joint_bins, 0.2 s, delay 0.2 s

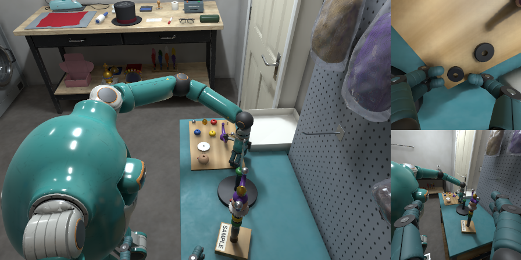R joints 15 46 62 127 -43 89 -120, 266 -306 410, 32 95 -7, 94 -31 13, 126, tips 0 -75 146, 12 74 147, -12 74 147. L joints 80 57 -76 76 -94 73 90, 558 277 11, 0 -1 -100, 59 81 0, 38, tips 0 28 129, 12 -27 130, -12 -27 130. Torso joints 456. Base. Camera 323 -564 934, 4 76 -65, 100 -6 -1

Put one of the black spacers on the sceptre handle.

128 128 128 128 128 128 128 255 128 128 128 128 128 128 128 128 128 128 128 128 127 128 128 127 75 128 126 128 128 130 129 128 129 129 128 128 128 128
